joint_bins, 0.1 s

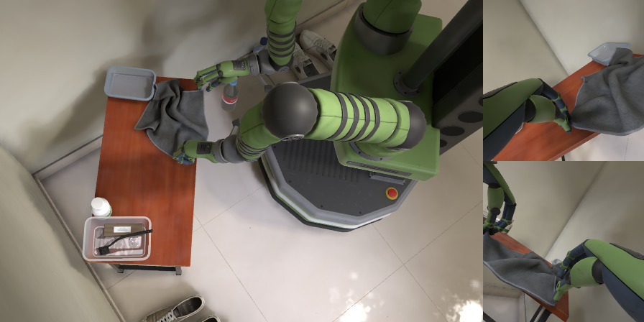R joints -38 77 -15 126 13 -91 0, 555 59 578, 63 23 -74, 69 26 67, 29, tips 15 19 147, 23 63 144, 6 63 144. L joints 8 44 -11 134 -2 -51 -15, 552 306 575, 21 2 -98, -97 -9 -21, 1, tips 15 -35 146, 22 -52 143, 6 -49 144. Torso joints 284. Camera 477 773 1915, -5 -35 -94, -98 -17 12

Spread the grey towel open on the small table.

128 128 128 128 128 128 128 63 128 128 128 128 128 128 128 128 128 128 128 128 128 128 128 128 0 128 128 128 128 128 128 128 128 128 128
